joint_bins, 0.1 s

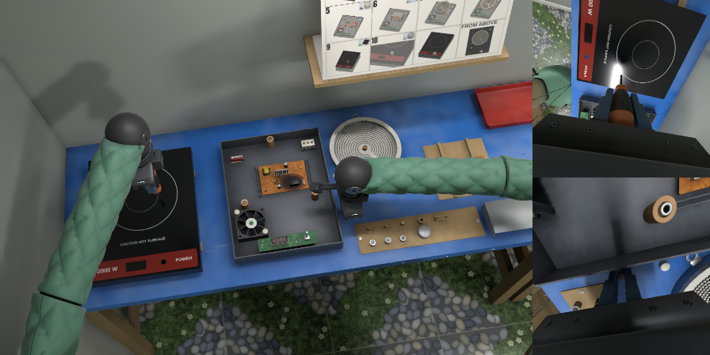R joints 55 28 -79 104 -122 91 -10, 665 9 13, 0 -1 -100, 99 -13 0, 13. L joints 60 62 -56 100 77 -99 116, 772 469 246, 0 0 -100, 99 -12 0, 29. Torso joints 767. Base. Camera 105 317 1415, 46 -8 -89, -26 -96 -5

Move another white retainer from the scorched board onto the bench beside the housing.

128 128 128 128 128 128 128 74 128 128 128 128 128 128 128 0 128 128 128 128
